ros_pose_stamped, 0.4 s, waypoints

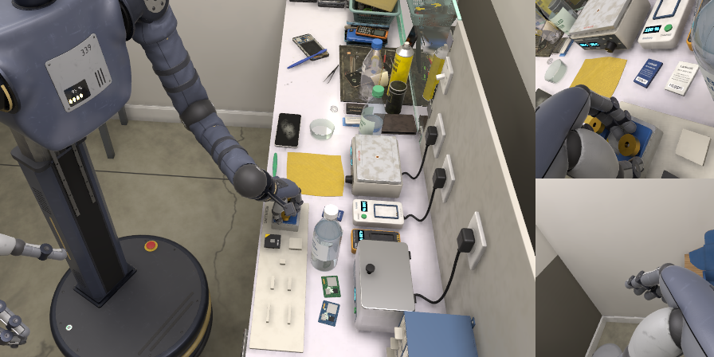R 460 -372 500, 76 36 -54, 45 -89 3, 96, tips 15 -12 123, 21 106 124, 4 106 125, -13 107 122, -28 104 102. L 472 215 57, 0 0 -100, -18 -98 0, 27, tips 15 -25 125, 24 -68 126, 6 -68 125, -10 -40 66, -22 -39 60. Base. Camera 896 -499 1097, -38 56 -74, 83 56 1
right_pose: {position: {x: 0.4597, y: -0.3718, z: 0.4996}, orientation: {x: -0.852, y: -0.210, z: -0.470, w: 0.097}}
right_gripper: {position: 0.0960}
right_thumb: {thumb_x: 0.0149, thumb_y: -0.0120, thumb_z: 0.1231}
right_index: {index_x: 0.0211, index_y: 0.1056, index_z: 0.1242}
right_middle: {middle_x: 0.0039, middle_y: 0.1063, middle_z: 0.1253}
right_ring: {ring_x: -0.0125, ring_y: 0.1067, ring_z: 0.1216}
right_little: {little_x: -0.0281, little_y: 0.1044, little_z: 0.1022}
left_pose: {position: {x: 0.4722, y: 0.2149, z: 0.0567}, orientation: {x: 0.996, y: -0.091, z: 0.002, w: 0.001}}
left_gripper: {position: 0.0272}
left_thumb: {thumb_x: 0.0155, thumb_y: -0.0254, thumb_z: 0.1247}
left_index: {index_x: 0.0243, index_y: -0.0676, index_z: 0.1256}
left_middle: {middle_x: 0.0060, middle_y: -0.0677, middle_z: 0.1255}
left_ring: {ring_x: -0.0099, ring_y: -0.0404, ring_z: 0.0659}
left_little: {little_x: -0.0216, little_y: -0.0388, little_z: 0.0599}
base: {forward: 0.0000, left: 0.0000, turn_left: 0.000}

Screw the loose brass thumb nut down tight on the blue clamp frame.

right_pose: {position: {x: 0.4597, y: -0.3719, z: 0.4996}, orientation: {x: -0.852, y: -0.210, z: -0.470, w: 0.097}}
left_pose: {position: {x: 0.4720, y: 0.2152, z: 0.0567}, orientation: {x: 0.994, y: -0.106, z: 0.001, w: 0.001}}
left_gripper: {position: 0.0043}
left_thumb: {thumb_x: 0.0155, thumb_y: -0.0314, thumb_z: 0.1247}
left_index: {index_x: 0.0233, index_y: -0.0616, index_z: 0.1256}
left_middle: {middle_x: 0.0060, middle_y: -0.0627, middle_z: 0.1255}
left_ring: {ring_x: -0.0099, ring_y: -0.0406, ring_z: 0.0653}
left_little: {little_x: -0.0213, little_y: -0.0388, little_z: 0.0593}
base: {forward: 0.0000, left: 0.0002, turn_left: 0.000}
